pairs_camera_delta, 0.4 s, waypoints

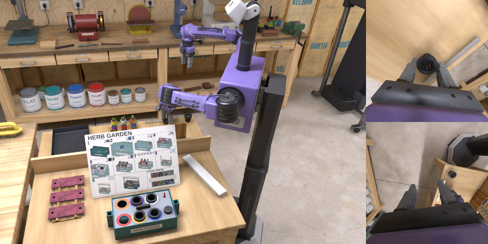R 23 -365 1943, -4 81 58, 59 49 -64, 54. L -97 -11 1896, -4 81 59, -70 -44 56, 50. Base. Camera 1152, 4 -81 -59

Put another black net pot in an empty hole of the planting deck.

L: position x=+0 y=-7 z=-4 grip=-5 | base forward=+0 left=+0 turn_left=+0.0
